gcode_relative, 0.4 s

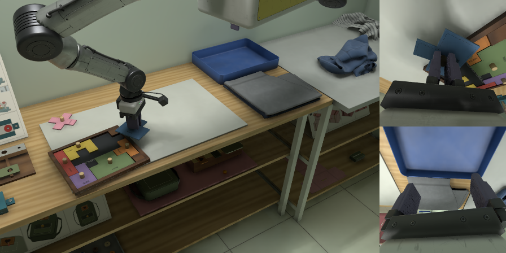R 351 -400 211, 0 0 -100, 0 -100 0, 94. L 265 248 74, 0 0 -100, -52 85 0, 11. Base. Camera -581 831 826, 57 -56 -60, -70 -71 1

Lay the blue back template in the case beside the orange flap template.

T2 G91 G1 X34.5 Y64.4 Z-2.1 A-0.3 B0.1 C-19.8 S0.4
